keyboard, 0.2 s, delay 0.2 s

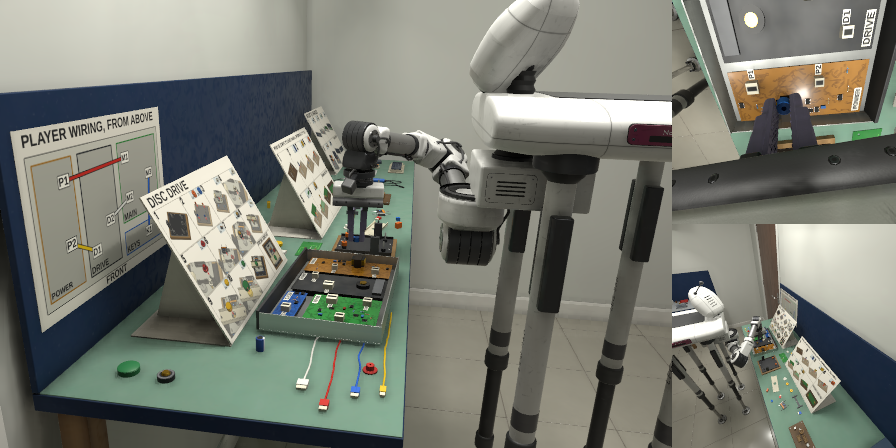R 56 380 1134, -1 100 -1, -100 -1 7, 14. Base. Camera 1312, 1 30 95, 100 -2 0

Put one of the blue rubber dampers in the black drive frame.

> d20 f1 w44 x13
